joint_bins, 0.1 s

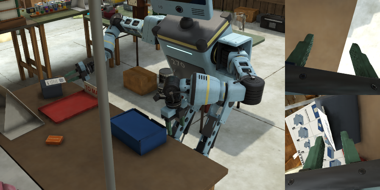R joints 38 93 -50 111 -29 -45 -142, 501 -585 80, 90 -34 -28, -26 10 -96, 30. L joints 116 51 -87 102 95 -98 -41, 485 276 134, -13 2 -99, -99 5 13, 65. Torso joints 401. Base. Camera 1394 1074 956, -59 -65 -48, -74 68 -2

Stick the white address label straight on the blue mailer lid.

130 124 131 123 131 132 122 70 128 128 128 128 128 128 128 151 128 128 128 128
